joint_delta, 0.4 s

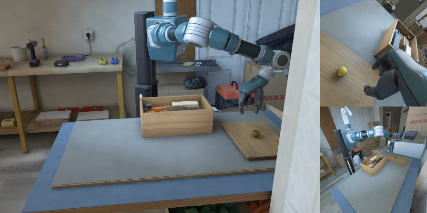R joints 104 42 -124 73 -80 108 -8, 527 -352 108, -1 -4 -100, -83 -55 3, 28, tips 15 17 125, 16 76 126, 6 44 74, -10 41 66, -21 39 59. Torso joints 713. Base. Camera 658 -1488 557, -38 85 -36, 91 40 -2

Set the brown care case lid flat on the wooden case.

R452481489379424428292499t500500500m500500500r500500500l501500499 B500500500
